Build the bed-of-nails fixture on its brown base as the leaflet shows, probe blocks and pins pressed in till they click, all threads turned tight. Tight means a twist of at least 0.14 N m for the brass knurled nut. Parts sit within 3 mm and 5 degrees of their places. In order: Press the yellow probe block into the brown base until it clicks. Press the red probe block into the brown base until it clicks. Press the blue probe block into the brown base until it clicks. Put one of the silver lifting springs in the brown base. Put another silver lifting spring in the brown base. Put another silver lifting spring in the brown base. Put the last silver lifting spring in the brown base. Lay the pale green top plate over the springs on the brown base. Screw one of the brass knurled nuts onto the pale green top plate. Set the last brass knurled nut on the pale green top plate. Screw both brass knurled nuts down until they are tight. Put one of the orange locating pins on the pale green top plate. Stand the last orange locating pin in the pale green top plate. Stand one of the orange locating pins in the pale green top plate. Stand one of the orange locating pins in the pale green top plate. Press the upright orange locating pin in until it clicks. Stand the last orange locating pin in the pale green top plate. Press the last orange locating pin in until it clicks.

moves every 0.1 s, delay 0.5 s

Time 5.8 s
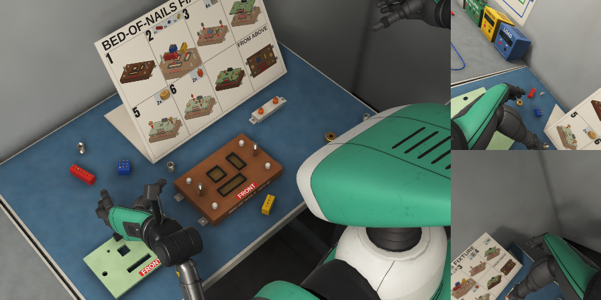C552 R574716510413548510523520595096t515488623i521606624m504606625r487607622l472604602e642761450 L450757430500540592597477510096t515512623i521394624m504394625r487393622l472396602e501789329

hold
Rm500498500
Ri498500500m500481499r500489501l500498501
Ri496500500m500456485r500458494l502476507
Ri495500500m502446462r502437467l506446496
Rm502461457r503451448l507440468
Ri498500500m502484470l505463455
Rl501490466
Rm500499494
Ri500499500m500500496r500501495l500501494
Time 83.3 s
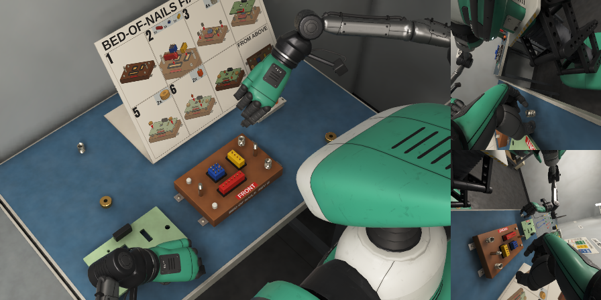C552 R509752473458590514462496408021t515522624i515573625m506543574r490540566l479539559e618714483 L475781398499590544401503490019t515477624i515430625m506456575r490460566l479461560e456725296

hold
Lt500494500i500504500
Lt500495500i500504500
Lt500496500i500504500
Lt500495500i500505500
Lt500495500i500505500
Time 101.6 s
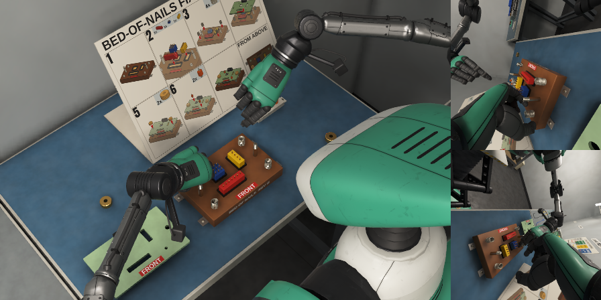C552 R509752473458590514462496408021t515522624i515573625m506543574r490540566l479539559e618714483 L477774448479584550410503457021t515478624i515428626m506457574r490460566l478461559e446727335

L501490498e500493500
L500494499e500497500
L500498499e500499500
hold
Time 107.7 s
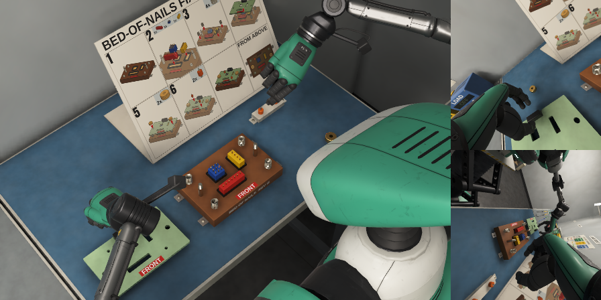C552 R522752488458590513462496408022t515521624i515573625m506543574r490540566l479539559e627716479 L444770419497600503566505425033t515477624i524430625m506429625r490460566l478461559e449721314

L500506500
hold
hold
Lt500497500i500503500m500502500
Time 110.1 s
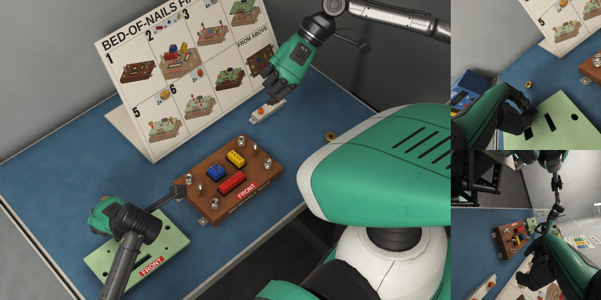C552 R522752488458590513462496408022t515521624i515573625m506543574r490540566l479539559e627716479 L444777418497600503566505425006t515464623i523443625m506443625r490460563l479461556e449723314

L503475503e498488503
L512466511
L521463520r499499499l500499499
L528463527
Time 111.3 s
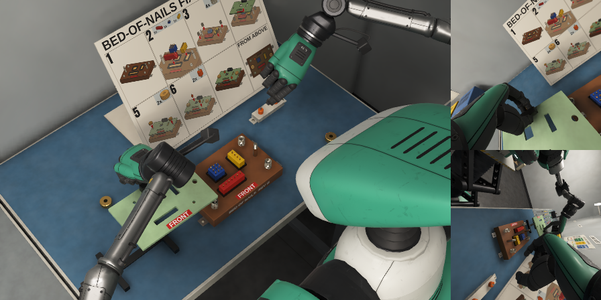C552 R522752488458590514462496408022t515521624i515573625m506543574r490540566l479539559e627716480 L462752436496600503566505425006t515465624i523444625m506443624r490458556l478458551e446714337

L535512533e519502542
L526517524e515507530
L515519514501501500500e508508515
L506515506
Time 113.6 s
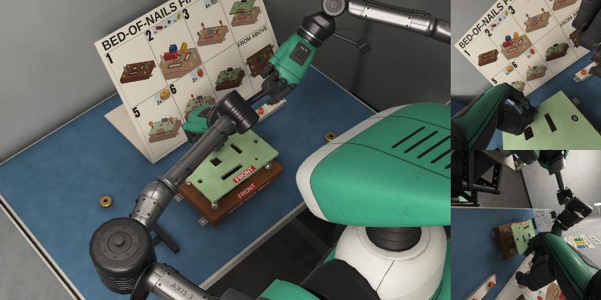C552 R522752488458590513462496408022t515521624i515573625m506543574r490540566l479539559e627716479 L489763462504600498567496426006t515465624i523444625m506443624r490458556l478458551e458717373

L500506500
L500504499
L501503499
hold
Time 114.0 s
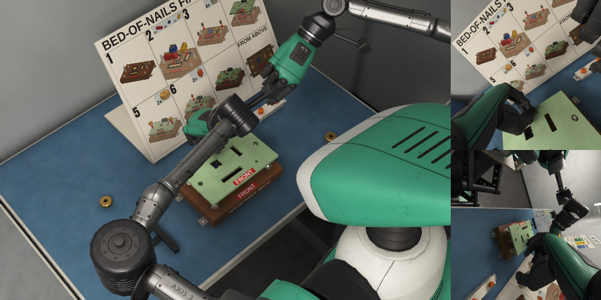C552 R522752488458590513462496408022t515521624i515573625m506543574r490540566l479539559e627716479 L489766462504600498567496426006t515465624i523444625m507443624r490457556l478458551e457718372

hold
hold
Rt500497501i501504501m500501504
Rt500487502i500515502m499505522
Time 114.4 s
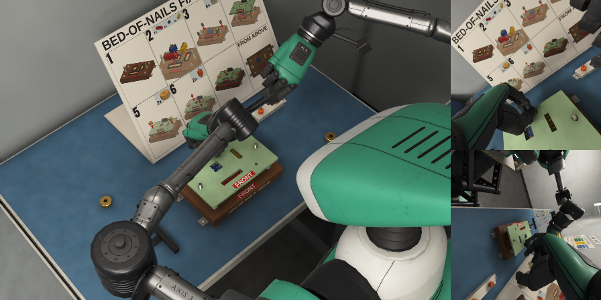C552 R522752488458590513462496408022t515521624i515573625m506543574r490540566l479539559e627716480 L489768462504600498567496426006t515465624i523444625m507443624r490457555l478458551e457719372

Rt500478501i506525501m498527543
Rt500476499i507524499m499552544
Rt500483498i504514498m501550526
Rt500488497i504508498m502534507
Rm502516499
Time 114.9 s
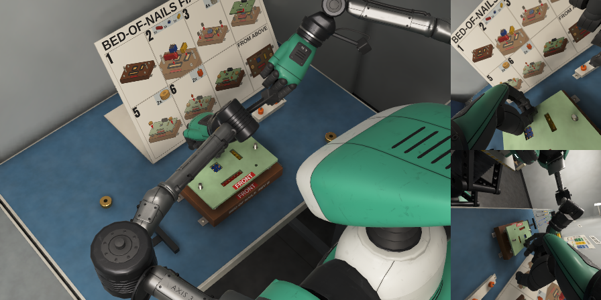C552 R522752488458590513462496408026t515519625i515576626m506543577r490540566l479539559e627716480 L489768462504600498567496426006t515465624i523444625m507443624r490457555l478458551e457719372

Rm501508499
R502500499500499499500t500504501i500497501m500498500 L501501500t504465483i497518492m498516492
R508504499500497497500t500510501i500491500m500490500 Lt501487496i499506498m499506498
R515508499499495494500t500512501i500489500m500488500 Lt500501500i500499500m501500500
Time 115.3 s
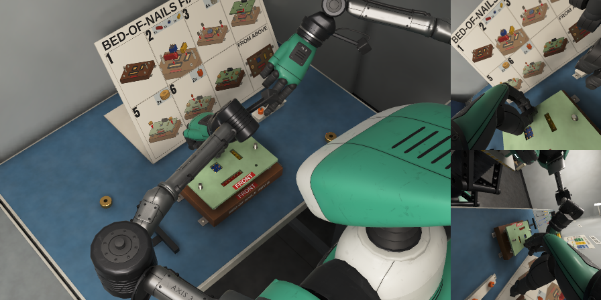C552 R522752488458590513462496408091t515492624i521602625m505595626r490540566l479539559e627716480 L489768462504600498567496426006t515465624i523444625m507443624r490457555l478458551e457719372

R523513498497493491500t500512500i500490499m500488500 Lm502499500
R528516497496491488500t500511500i500490500m500488500 Lt500501500i500498500m501498500
R531518497496490487500t500512500i500487500m500488500 L500499499t500501500i499498500m501498500
R532519497497489486500t500513500i500487500m500488500 L500495499t500506500i499494500m500495500r500501501l500501501
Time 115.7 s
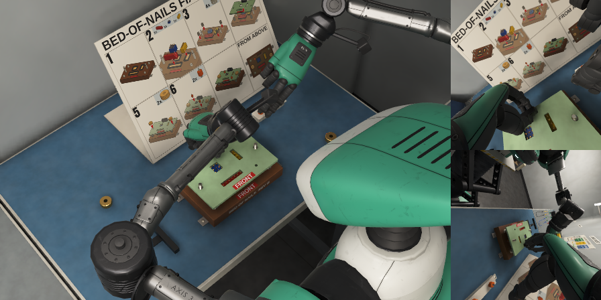C552 R523752487459590513463496407096t515491624i524602625m506602625r490540566l479539559e627716479 L489768463504600498567496426007t515465624i524444625m505443624r490457555l478458551e458719372

R532519496497489486500t500501500i500498500m500499500 L500489500t500510500i500487500m500488500r500501502
R532519496496490486500t500504500i500499500m500498500r500500499 L499484499i501490500m499490500r500501505l501502505
R531520497496490486500t500500499i500498500m500497500r500500501 L497480496i501495500m500495500r500501504l501501504e497488495
R529521497497490487500t500504500i500495500m500495500 L493478490t501501500m500499500r500501507l501501506
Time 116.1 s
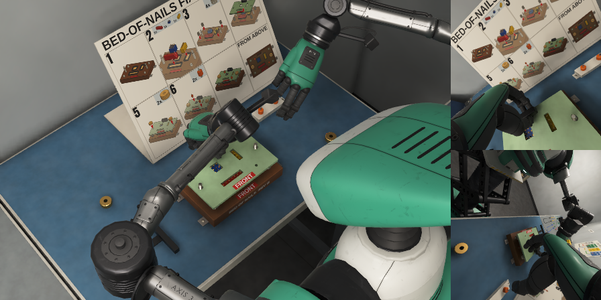C552 R533758486471595505473497404065t515506624i524587625m506586625r490540566l479539559e628717479 L489768462504600498567496426012t515467624i524441625m507441625r490457555l478458551e458719372

R520521497498493491500t500504500i500496500m500496500e499499501 L484482479
R510520498499497495500t500505500i500499500r500500499 L475489467r500501504l500501503
R503514499t500501500i500499500r500500499 L470492460r500500502
R500508499t500501500i500498500m500499500 L470493458r500500501l500500501
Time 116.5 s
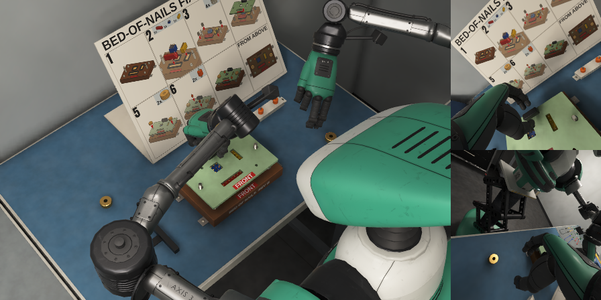C552 R548767484490599496488495401051t515514624i524580625m506580625r490540565l479539559e628718479 L489763462504600498567496426032t514476624i524429625m507430625r490459559l478460554e457716372

R500504500i500499500m500501500 L471493458e487497450
R500502500m500501500 L471493459
L470492459
L470493459
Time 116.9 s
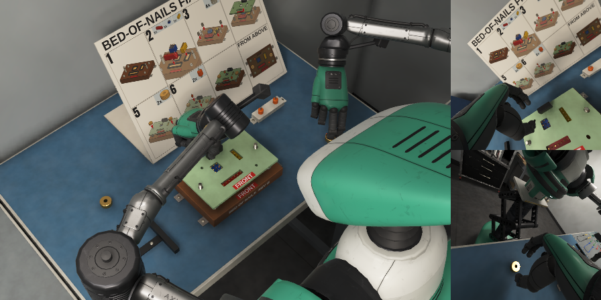C552 R556776483501600493495493400042t515519624i524576625m506575625r490540566l479539559e627718479 L481757452504600498567496426032t515477624i524429625m507430625r490460565l479461559e450715358

L471493460
L474493464
L480495471
L485497480
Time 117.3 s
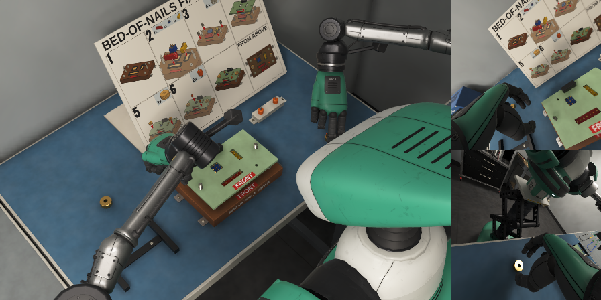C552 R556777483501600493495493400041t515519624i524574625m506575625r490540566l479539559e627718480 L469754434504600499567496426032t515477624i524429625m507430625r490460566l478461559e446714336

L492498490
hold
hold
L500500500
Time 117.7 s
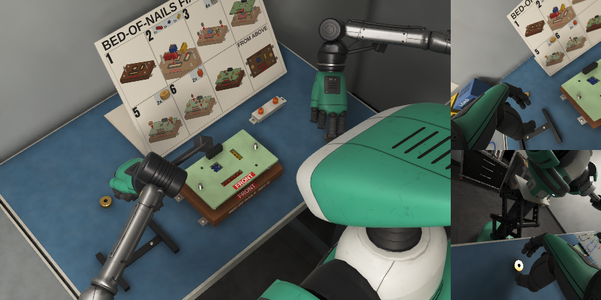C552 R556777483501600493495493400041t515519624i524575625m506575625r490540566l479539559e627718480 L457751418504600498567496426032t515477624i524429625m507430625r490460566l478461560e448715318

R500500499
R500504499
R500509499
R500512500499500501500
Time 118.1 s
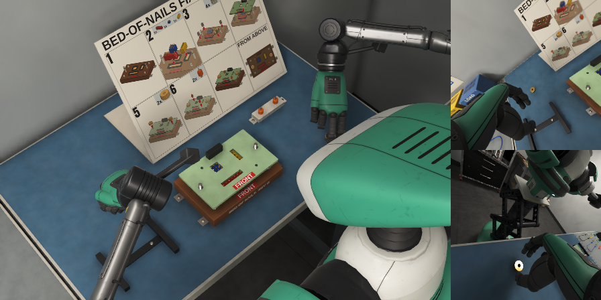C552 R556777483501600493495493400041t515519624i524575625m506575625r490540566l479539559e627718480 L454751414504600498567496426032t515477624i524429625m507430625r490460566l478461560e448715314

R500511500
R500508500500500500500
R500505500
hold
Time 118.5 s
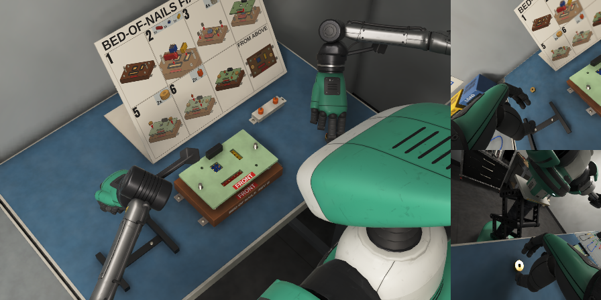C552 R556779483502600493495493400041t515519624i524575625m506575625r490540566l479539559e627719480 L454751414504600498567496426032t515477624i524429625m507430625r490460566l478461560e448715314

hold
Rt500502500i500497500m500497500
Rt500505500i500495500m500495500
Ri500495500m500495500
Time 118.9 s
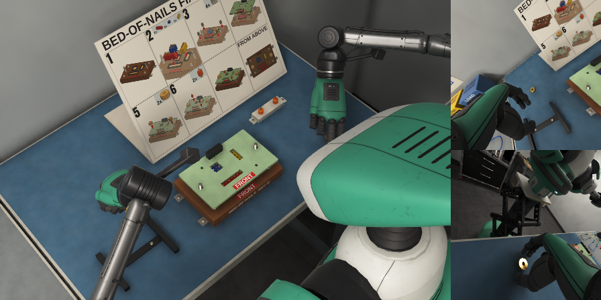C552 R556783483501600493495493400041t515519624i524575625m506575625r490540566l479539559e627719480 L454751414504600498567496426032t515477624i524429625m507430625r490460566l478461560e448715314

Rt500505500i500495500m500495500
Rt500504500i500495500m500495500
Rt500505500i500495500m500495500
Rt500505500i500495500m500495500
Rt500505500i500495500m500495500
